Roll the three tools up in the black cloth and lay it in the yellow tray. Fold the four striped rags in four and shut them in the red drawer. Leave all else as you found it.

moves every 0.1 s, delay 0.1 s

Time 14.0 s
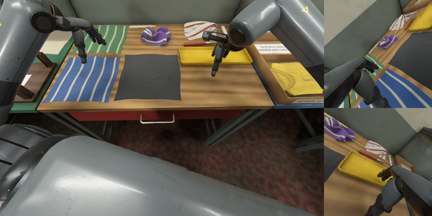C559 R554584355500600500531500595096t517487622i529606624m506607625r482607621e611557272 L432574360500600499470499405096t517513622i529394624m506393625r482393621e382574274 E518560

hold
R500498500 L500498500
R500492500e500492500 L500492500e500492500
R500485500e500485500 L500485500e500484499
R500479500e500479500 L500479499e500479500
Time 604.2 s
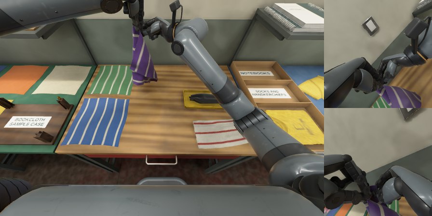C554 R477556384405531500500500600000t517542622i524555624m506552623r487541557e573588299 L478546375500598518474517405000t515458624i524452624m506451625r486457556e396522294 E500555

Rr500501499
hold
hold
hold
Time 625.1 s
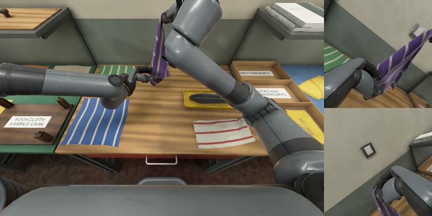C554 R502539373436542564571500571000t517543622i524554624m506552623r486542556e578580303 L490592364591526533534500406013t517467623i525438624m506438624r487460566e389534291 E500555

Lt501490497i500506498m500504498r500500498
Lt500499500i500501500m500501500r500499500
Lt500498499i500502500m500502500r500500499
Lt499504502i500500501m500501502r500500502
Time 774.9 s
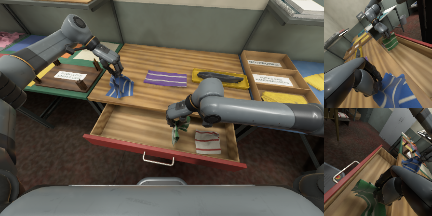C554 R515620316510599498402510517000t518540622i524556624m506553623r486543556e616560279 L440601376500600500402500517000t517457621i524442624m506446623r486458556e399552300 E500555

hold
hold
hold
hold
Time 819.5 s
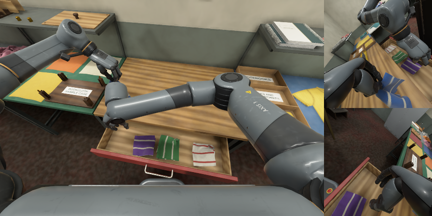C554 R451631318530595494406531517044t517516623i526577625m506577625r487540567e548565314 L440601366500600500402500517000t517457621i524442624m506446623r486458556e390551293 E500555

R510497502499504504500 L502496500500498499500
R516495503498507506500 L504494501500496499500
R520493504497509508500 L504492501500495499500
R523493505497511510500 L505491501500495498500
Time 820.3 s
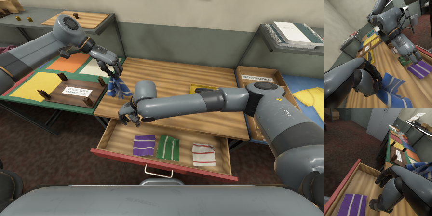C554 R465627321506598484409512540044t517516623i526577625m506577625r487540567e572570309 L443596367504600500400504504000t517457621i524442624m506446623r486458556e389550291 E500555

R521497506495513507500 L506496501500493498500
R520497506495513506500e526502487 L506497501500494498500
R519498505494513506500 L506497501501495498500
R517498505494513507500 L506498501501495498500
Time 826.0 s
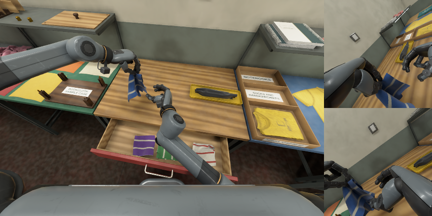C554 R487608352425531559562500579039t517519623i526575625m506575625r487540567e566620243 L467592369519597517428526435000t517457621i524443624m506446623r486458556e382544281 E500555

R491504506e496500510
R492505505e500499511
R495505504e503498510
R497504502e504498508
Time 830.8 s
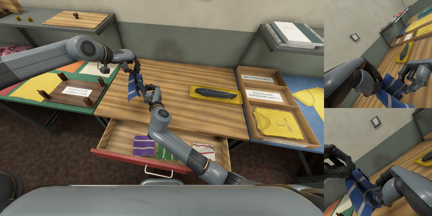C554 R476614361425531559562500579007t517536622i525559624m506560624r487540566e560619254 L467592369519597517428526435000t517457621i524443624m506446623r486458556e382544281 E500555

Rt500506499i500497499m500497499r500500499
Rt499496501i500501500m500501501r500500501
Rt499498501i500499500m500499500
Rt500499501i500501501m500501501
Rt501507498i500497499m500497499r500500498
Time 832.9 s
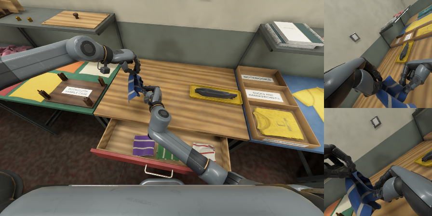C554 R476614361425531559562500579000t516539624i524554626m506551625r487540562e560619254 L467592369519597517428526435000t517457621i524443624m506446623r486458556e382544281 E500555

Rr500500497
hold
Rr500501498
hold
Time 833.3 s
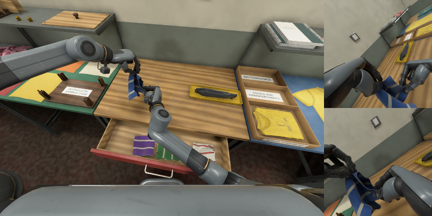C554 R476614361425531559562500579000t516539624i524554626m506551625r487540558e560619254 L467592369519597517428526435000t517457621i524443624m506446623r486458556e382544281 E500555

Rr500501499
Rr500501499
Rr500501499
Rr500501499
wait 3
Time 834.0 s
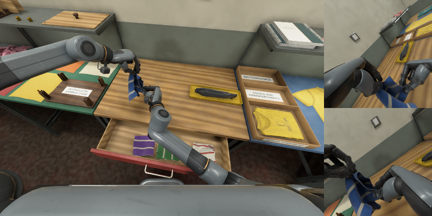C554 R476614361425531559562500579000t516539624i524554626m506551625r486543556e560619254 L467592369519597517428526435000t517457621i524444624m506446623r486458556e382544281 E500555

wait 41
R500499500
R502496500500499499500 L500498500499500499500
R503491499e507498505 L499496500498501498500
R505485499500498497500e514496511 L498493500497501497500
R506481499500497496500e515495513 L498491501496501496500
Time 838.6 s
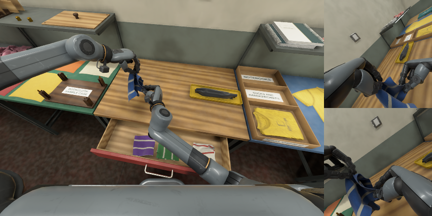C554 R477612361425531558561499579000t516539624i524554626m506551625r486543556e561619255 L467591369521597516428526435000t517457621i524444624m506446623r486458556e382544281 E500555

R507477499501496495500 L498490502495502496500
R507476499501496495500 L498489501494502495500
R507476499500496495500 L498489501494502495500
R506475499500496495500 L498489501495502495500
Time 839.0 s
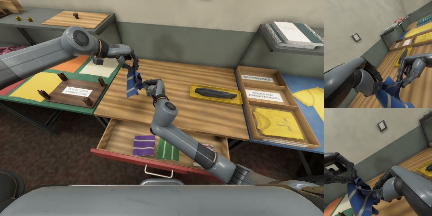C554 R480602360424537554556494583000t516539624i524554626m506551625r486543556e568616262 L466586369528596507428526435000t517457621i524444624m506446623r486458556e382546282 E500555

R506475499501497495500e510493515 L498489501495502495500
R506475499501497495500 L499490500495502495500
R505476500500496495500 L500489501495502495500
R505476501500496494500 L500489501494502495500
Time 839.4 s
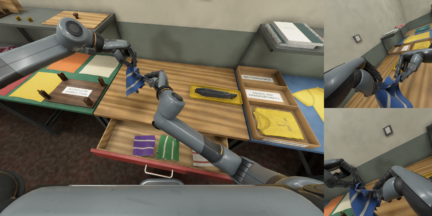C554 R482592360424542551551490585000t516539624i524554626m506551625r486543556e571614266 L465582369535594500428526435000t517457621i524444624m506446623r486458556e383547283 E500555

R505475501500496494500 L499489501494502495500
R504475500501496495500e508488519 L499489500495502495500
R504476500501496495500 L500489500495502496500
R504478501500496495500 L500490501495502496500
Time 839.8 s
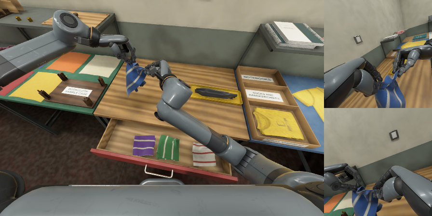C554 R485582360425548546545486588000t516539624i524554626m506551625r486543556e574610274 L465577369542590491428526435000t517457621i524444624m506446623r486458556e384548285 E500555

R503483501500497496500 L500492501496501497500
R502488501500498497500 L500495500498501498500
R501493500
hold
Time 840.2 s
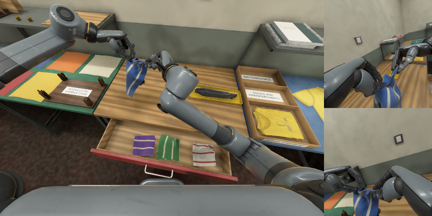C554 R486575360426552543540483590000t516539624i524554626m506551625r486543556e575606280 L465574370545588485428526435000t517456621i524444624m506446623r486458556e385548286 E500555

hold
R500500500 L500500500
hold
hold
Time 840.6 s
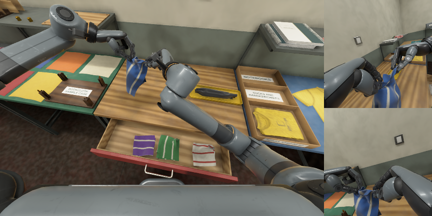C554 R486574360426553542540483590000t516540624i524554626m506551625r486543556e575605280 L465574370546588485428526436000t517456621i524444624m506446623r486458556e385548286 E500555

R500500500 Lt501489496m500505498
Lt501490497i500506498
Lt501491497m500504498r500500501
Lt500498499i500502499m500501499r500501504
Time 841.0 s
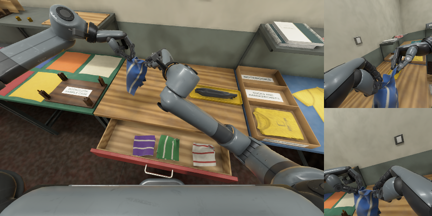C554 R486574361426553542540483590000t516540624i524554626m506551625r486543556e575605280 L465574370546588485428526436000t517456621i524444624m506446623r486458556e385548286 E500555

Lt499508501i500495501m500496500r500502508
L500499500t499511502i501494501m500494501r500500507
Lt499511502m500494502r500500506
Lt500506501m500497501r500501503
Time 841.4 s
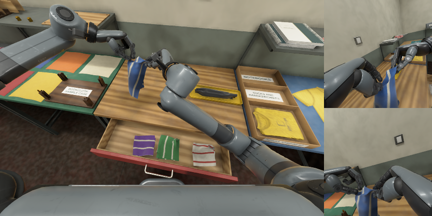C554 R486574361426553542540483590000t516540624i524554626m506551625r486543556e575605280 L465573370546588485428526436004t517462622i525442624m506442623r487459563e385548286 E500555

Lt500504500i500496500m500497500r500501502
hold
Lt500502500
hold
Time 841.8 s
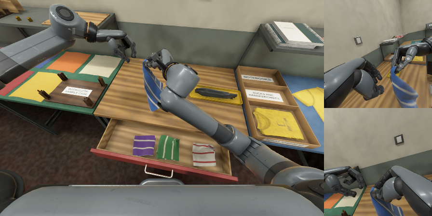C554 R486574361426553542540483590000t516540624i524554626m506551625r486543556e575605280 L465573370546588485428526436015t517469623i525437624m506437624r487460567e385548286 E500555

Lt500503500i500498500m500497500
L499500500
L499499500t500504500i500496500m500496500
L498498500499499499500
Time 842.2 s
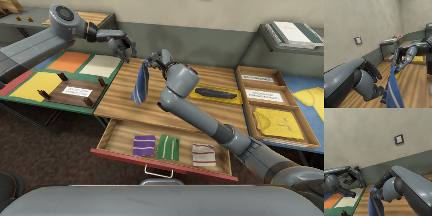C554 R486574361426553542540483590000t516540624i524554626m506551625r486543556e575605280 L465573370546588485428526436020t516471623i525435624m506435624r487460567e385548286 E500555

R501499500500499499500 L496496500t500505500i500495500m500496500
R501498500500498498500 L494495500498499498500
R501497500499498497500 L491494500497499497500t500505500i500496500m500496500
R502497500498497497500 L489494501497499497500
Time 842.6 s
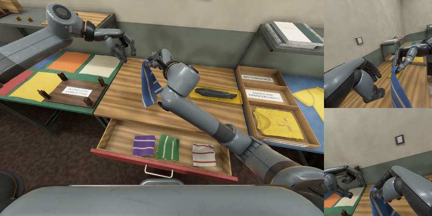C554 R486574361426554541538482591000t516540624i524554626m506551625r486543556e576605281 L464572370547587484429526434030t516476623i526430624m506431624r487460567e385548286 E500555

R502497500498496496500 L486495501496498497500t500503500i500497500m500497500
R503496500499496496500 L484498501496497496500
R503495500499496496500 L482502500495496496500t500502500m500498500
R503494500498495495500 L481505499495495496500
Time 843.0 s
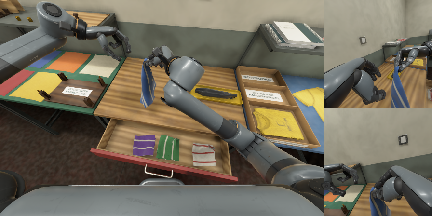C554 R487572361427558536532483593000t516540624i524554626m506551625r486543556e578602283 L458570370552583481433526431037t516480623i526427624m506427624r487460567e383548284 E500555

R503493499498495495500 L479506498494494496500i500499500m500499500
R504493499499495495500 L478508498494493496500
R504493500499495495500 L479509498495492496500
R503494500499496495500 L480509498495492496500
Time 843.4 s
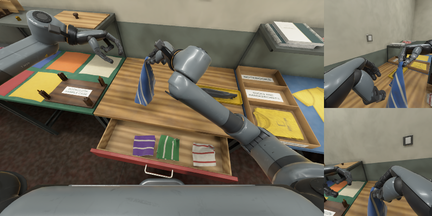C554 R489570360430564530524483595000t516540624i524554626m506551625r486543556e581598287 L449572369559578479441524423039t516481623i526426624m506426624r487460567e381549279 E500555

R503495500499496496500 L483508498495494497500
R502496500499497497500 L488507499497496497500
R502497500500498498500e505494503 L493504500498497498500
L497502499
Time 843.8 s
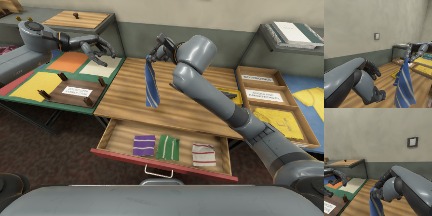C554 R490568360432569524518483597000t516540624i524554626m506551625r486543556e582595290 L442576369565573480450521416039t516481623i526425624m506426624r487460567e378549274 E500555

hold
hold
hold
hold
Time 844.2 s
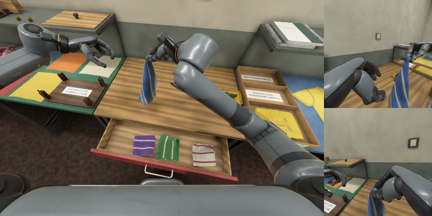C554 R490568360432570524517482597000t516540624i524554626m506551625r486543556e583594290 L441576369566573480451521415039t516481623i526425624m506426624r487460567e378549274 E500555

hold
hold
hold
hold
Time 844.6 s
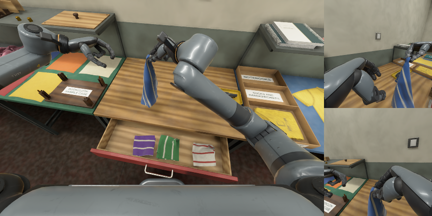C554 R490568360432570524517482597000t516540624i524554626m506551625r486543556e583594290 L441576369566573480451521415039t516481623i526425624m506426624r487460567e378549274 E500555

hold
hold
hold
hold
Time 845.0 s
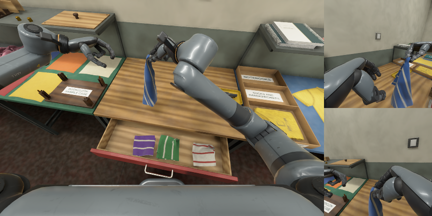C554 R490568360432570524517482597000t516540624i524554626m506551625r486543556e583594290 L441576369566573480451521415039t516481623i526425624m506426624r487460567e378549274 E500555

hold
hold
hold
hold
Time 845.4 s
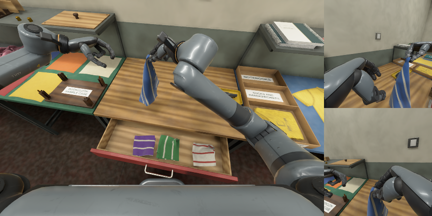C554 R490568360432570524517482597000t516540624i524554626m506551625r486543556e583594290 L441576369566573480451521415039t516481623i526425624m506426624r487460567e378549274 E500555

hold
hold
hold
hold
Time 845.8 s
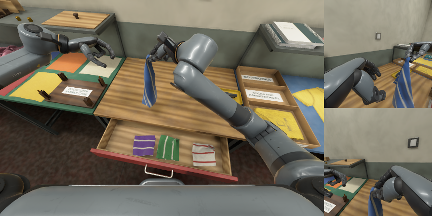C554 R490568360432570524517482597000t516540624i524554626m506551625r486543556e583594290 L441576369566573480451521415039t516481623i526425624m506426624r487460567e378549274 E500555

hold
hold
hold
hold
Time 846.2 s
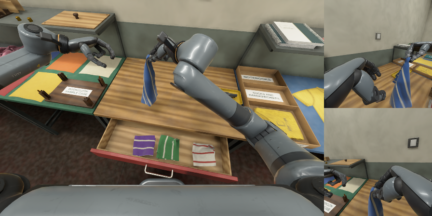C554 R490568360432570524517482597000t516540624i524554626m506551625r486543556e583594290 L441576369566573480451521415039t516481623i526425624m506426624r487460567e378549274 E500555

hold
hold
hold
hold
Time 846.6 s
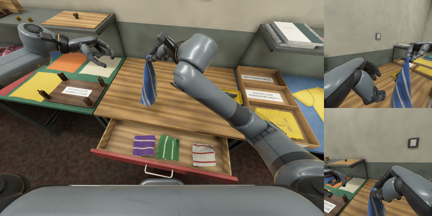C554 R490568360432570524517482597000t516540624i524554626m506551625r486543556e583594290 L441576369566573480451521415039t516481623i526425624m506426624r487460567e378549274 E500555

hold
hold
hold
hold
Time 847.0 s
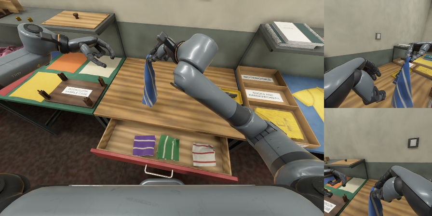C554 R490568360432570524517482597000t516540624i524554626m506551625r486543556e583594290 L441576369566573480451521415039t516481623i526425624m506426624r487460567e378549274 E500555

hold
hold
hold
hold
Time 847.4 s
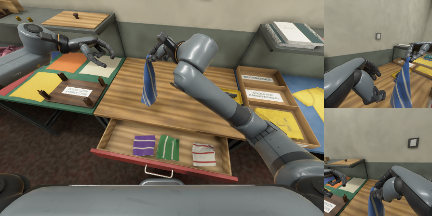C554 R490568360432570524517482597000t516540624i524554626m506551625r486543556e583594290 L441576369566573480451521415039t516481623i526425624m506426624r487460567e378549274 E500555

hold
hold
hold
hold
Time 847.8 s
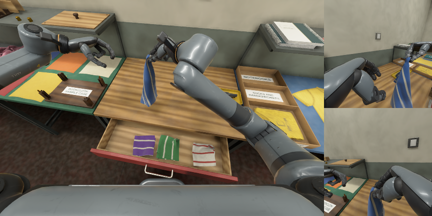C554 R490568360432570524517482597000t516540624i524554626m506551625r486543556e583594290 L441576369566573480451521415039t516481623i526425624m506426624r487460567e378549274 E500555

hold
hold
hold
hold
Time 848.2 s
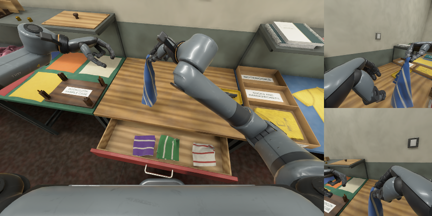C554 R490568360432570524517482597000t516540624i524554626m506551625r486543556e583594290 L441576369566573480451521415039t516481623i526425624m506426624r487460567e378549274 E500555

hold
hold
hold
hold
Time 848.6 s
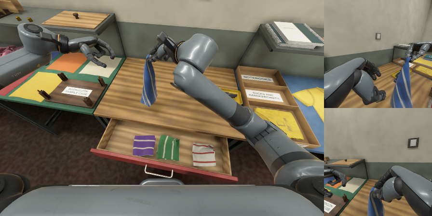C554 R490568360432570524517482597000t516540624i524554626m506551625r486543556e583594290 L441576369566573480451521415039t516481623i526425624m506426624r487460567e378549274 E500555

hold
hold
hold
hold
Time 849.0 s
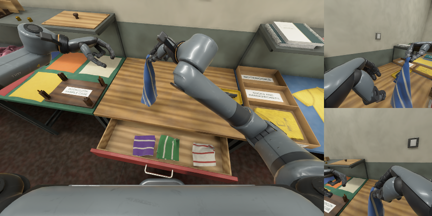C554 R490568360432570524517482597000t516540624i524554626m506551625r486543556e583594290 L441576369566573480451521415039t516481623i526425624m506426624r487460567e378549274 E500555

hold
hold
hold
hold
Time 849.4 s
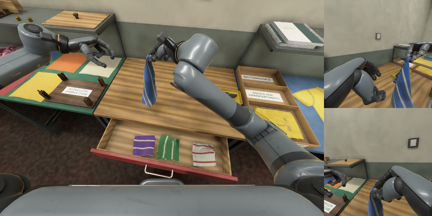C554 R490568360432570524517482597000t516540624i524554626m506551625r486543556e583594290 L441576369566573480451521415039t516481623i526425624m506426624r487460567e378549274 E500555

hold
hold
hold
hold
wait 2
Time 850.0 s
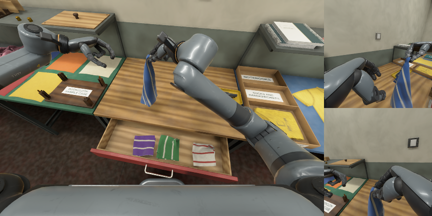C554 R490568360432570524517482597000t516540624i524554626m506551625r486543556e583594290 L441576369566573480451521415039t516481623i526425624m506426624r487460567e378549274 E500555

hold
hold
hold
hold
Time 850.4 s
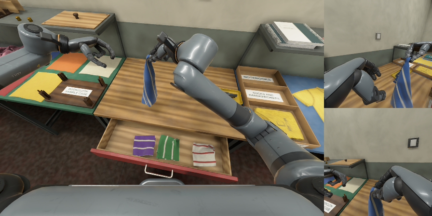C554 R490568360432570524517482597000t516540624i524554626m506551625r486543556e583594290 L441576369566573480451521415039t516481623i526425624m506426624r487460567e378549274 E500555

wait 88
R500500500500498500500
R501500500500495500500
R501499501500492499500
R501499501499489499500
R502500501499487499500
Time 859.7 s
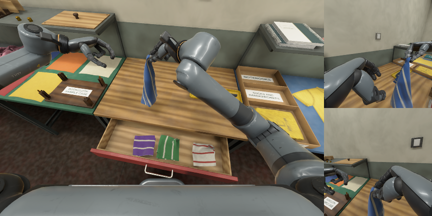C554 R490568360431570519510483598000t515540624i524554626m506551625r486543556e585593290 L441576369566573480451521415039t516481623i526425624m506426624r487460567e378549274 E500555

R502500501499486499500
R502499501500486498500
R502500501500487498500
R501500501500487499500
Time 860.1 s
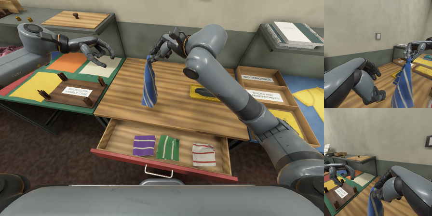C554 R491568360430572504489484598000t515540624i524554626m506551625r486543556e589589290 L441576369566573480451521415039t516481623i526425624m506426624r487460567e378549274 E500555

R501499501500487499500
R502499501500486498500
R502500501500486498500
R502499501500487498500
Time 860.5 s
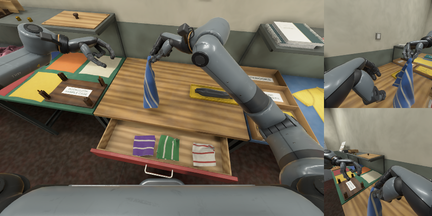C554 R491568360433573490469485594000t515540624i524553626m506551625r486543556e591585292 L441576369566573480451521415039t516481623i526425624m506426624r487460567e378549274 E500555

R501499501500487498500
R501499501500487498500
R501500501500487498500
R501500501500486498500
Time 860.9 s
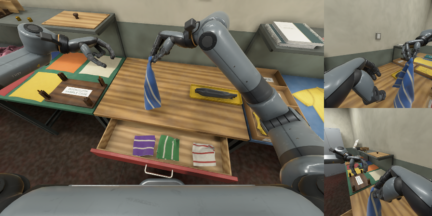C554 R492568360439575475448486584000t515540624i524553626m506552625r486543556e590580296 L441576369566573480451521415039t516481623i526425624m506426624r487460567e378549274 E500555

R501500501501486498500
R501499500501487498500
R501499500501487498500
R502499501501487498500
